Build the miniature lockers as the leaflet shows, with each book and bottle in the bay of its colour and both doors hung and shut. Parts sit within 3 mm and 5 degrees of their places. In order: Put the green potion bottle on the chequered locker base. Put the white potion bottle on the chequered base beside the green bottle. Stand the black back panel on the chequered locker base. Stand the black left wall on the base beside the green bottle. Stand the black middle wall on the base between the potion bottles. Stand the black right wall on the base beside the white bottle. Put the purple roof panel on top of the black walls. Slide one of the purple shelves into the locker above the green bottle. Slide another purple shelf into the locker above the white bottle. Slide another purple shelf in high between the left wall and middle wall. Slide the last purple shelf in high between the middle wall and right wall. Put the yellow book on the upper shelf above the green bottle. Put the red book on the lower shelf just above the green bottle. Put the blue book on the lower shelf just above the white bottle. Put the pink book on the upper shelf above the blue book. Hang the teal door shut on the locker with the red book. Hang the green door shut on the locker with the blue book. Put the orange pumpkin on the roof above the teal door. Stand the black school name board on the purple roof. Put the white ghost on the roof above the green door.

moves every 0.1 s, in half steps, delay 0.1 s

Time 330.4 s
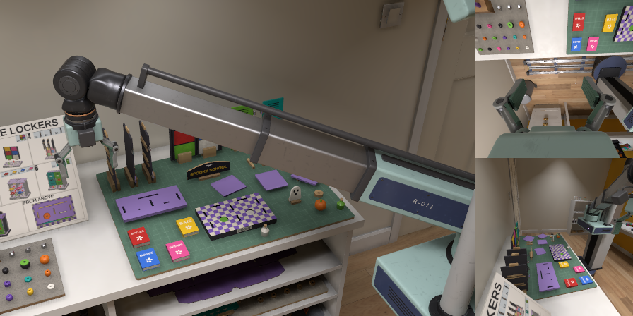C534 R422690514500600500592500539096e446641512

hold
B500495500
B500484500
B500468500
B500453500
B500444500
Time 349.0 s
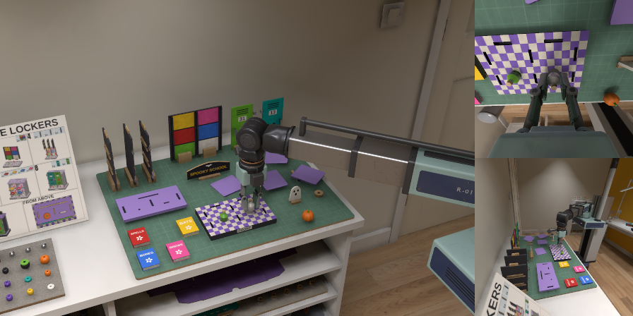C534 R513758571500600500592500539022e537702562

R500518500
R500510500
hold
hold
hold
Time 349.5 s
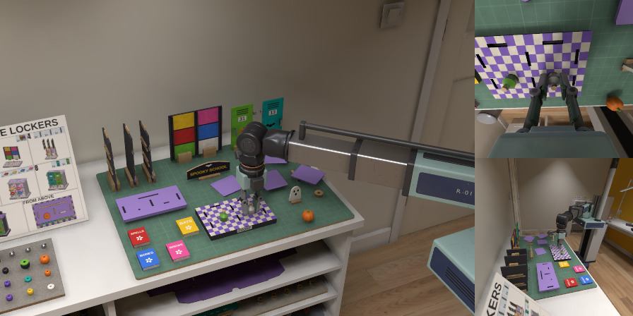C534 R514761571500600500592500539022e537704562

R500500500498500499515
hold
hold
hold
hold
hold
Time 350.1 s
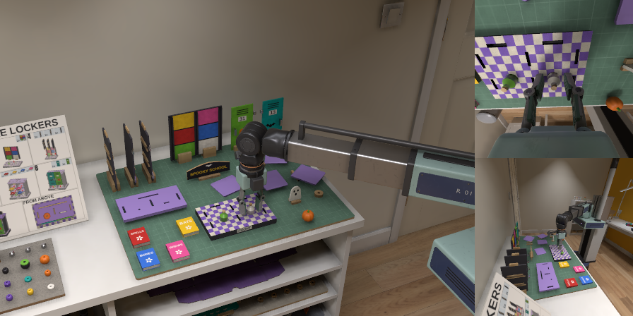C534 R514761571501600499592500539037e537704562

R500478500
R499452502500504500500
R497424508502514501500
R492408519502528501500
R483402539499544502500
R472400561499556502500
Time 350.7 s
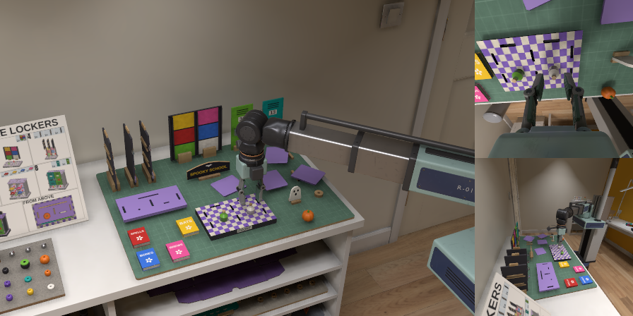C534 R513751572500600500595500532037e536695563

R461406580499562502500
R456412591500564500493
R450420597500564500500
R446424599502564501500
R441430603502562501500
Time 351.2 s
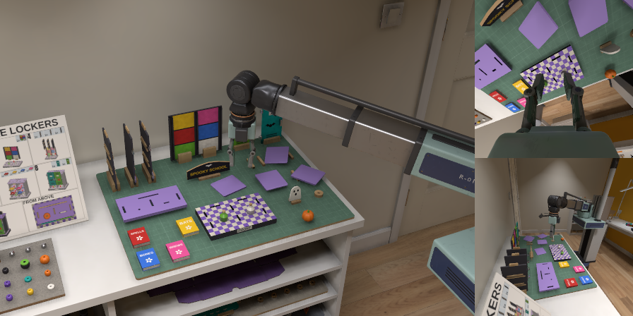C534 R506730588499600499599501488032e528677578

R440436604502562501500
R438444608500562500500
R435448608502564501500
R432454609502564501500
R429464609502566501500
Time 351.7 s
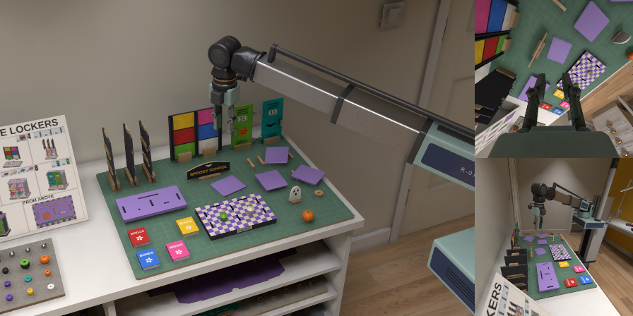C534 R491716613499600501580501441030e512663603

R427478610502566501500
R428490608502566501500
R437504595502554501500
R449514577502542501500
R466518552
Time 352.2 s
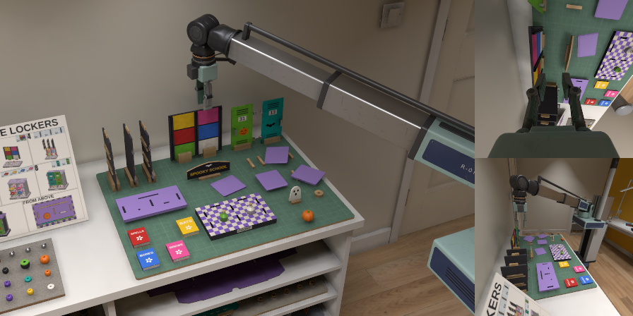C534 R477712636499600502546502411030e497660623

R480516530500510500500
R487512515
R493512510
R494512508
R495514507
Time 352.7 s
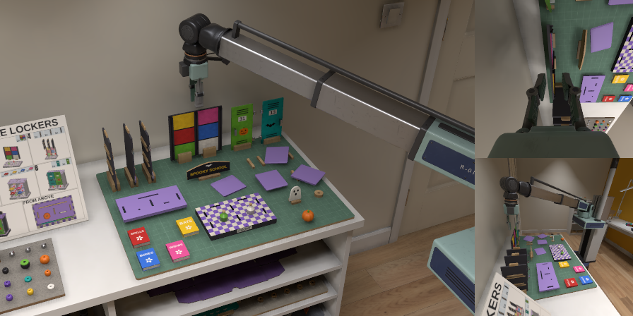C534 R473715642499600502539502408030e494663627

hold
hold
hold
hold
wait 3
R500522500
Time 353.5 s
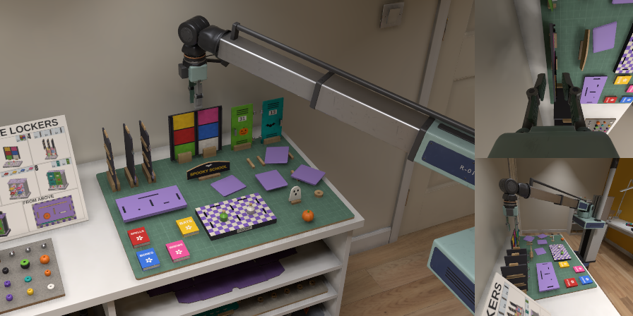C534 R472717642499600502539502408030e493664628

R501544498
R501562498
R500562500
R500552500
R500540500
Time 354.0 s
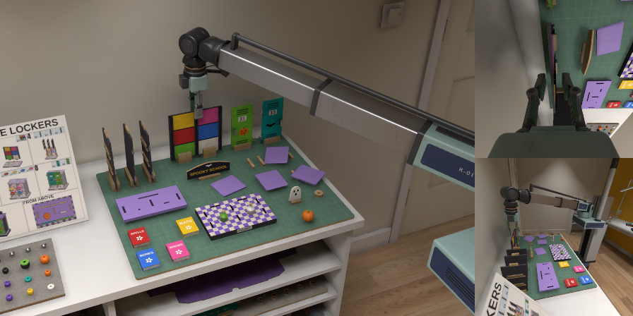C534 R472727642499600502539502408030e494672628

R500524500
hold
hold
R500500500500500500470
hold
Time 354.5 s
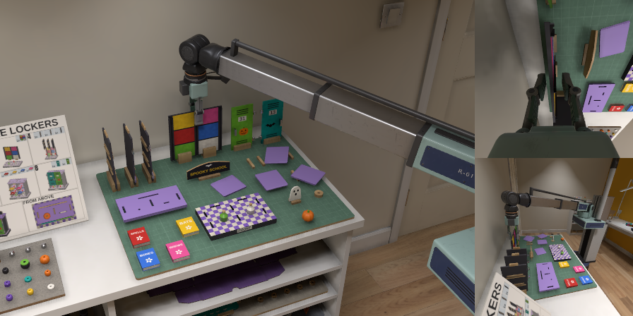C534 R472731642499600502539502408030e494677628

hold
hold
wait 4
R500478500
R500458500
R500438500
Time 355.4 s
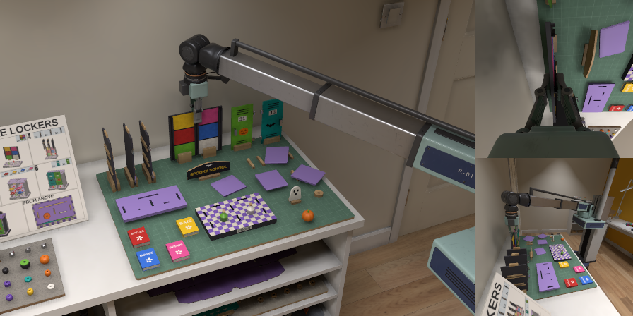C534 R472730642499600502539502408008e494674628

R500436500
R501452498
R502468497
R502482494
R504486491
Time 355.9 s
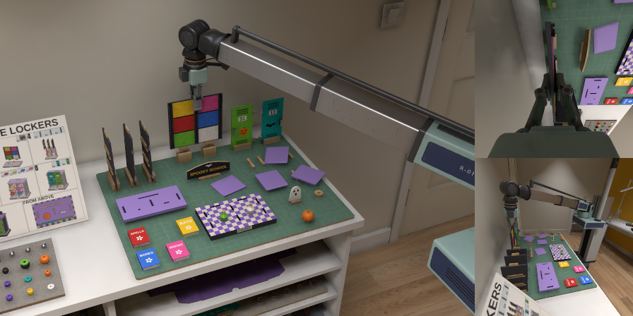C534 R472719642499600502539502408008e494666627

R510478475
R519468455498500499500
R530462426
R540464404
R549472388
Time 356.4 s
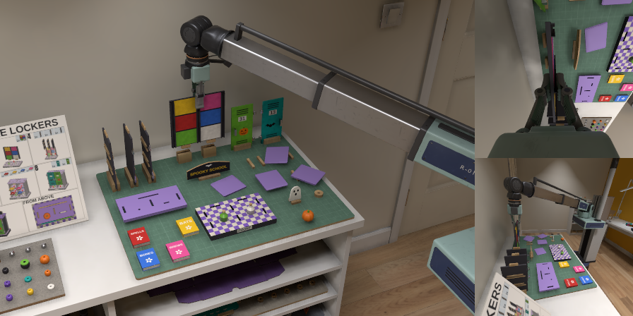C534 R475714635499600501539502408008e496662621

R553482381
R553494378
R551502380
R551512380
R550522382
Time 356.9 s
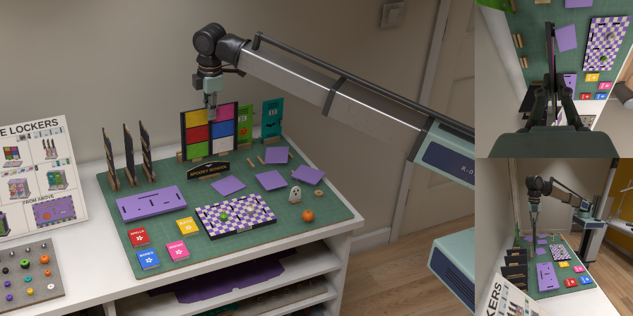C534 R485711610499600502539502408008e507659598

R551534384
R548544392
R543552410497500501500
R532552432
R521544459
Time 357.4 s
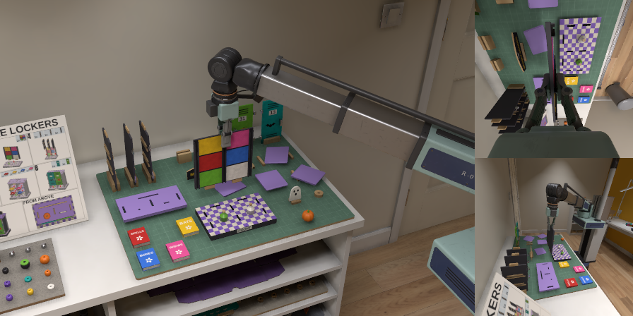C534 R496718586499600501539502408008e519666576

R512530479
R506514492
R502506497
hold
hold
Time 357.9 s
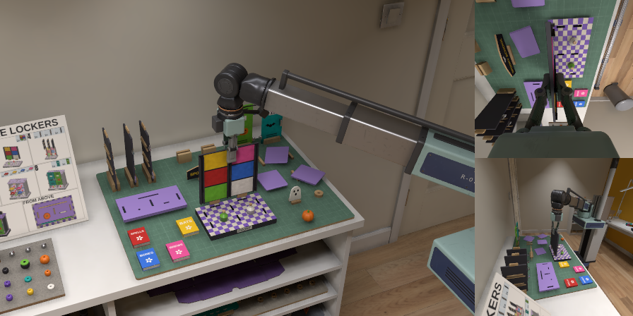C534 R499724580499600500539501408008e522672571

hold
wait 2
R500510500
R501522498499500497500
R501530498
R500528500
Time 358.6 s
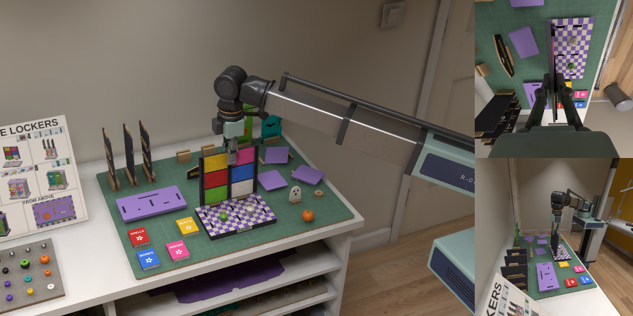C534 R499727580500600500539500408008e522673571

R502518501
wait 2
R500500500
hold
R500500500500500500517
hold
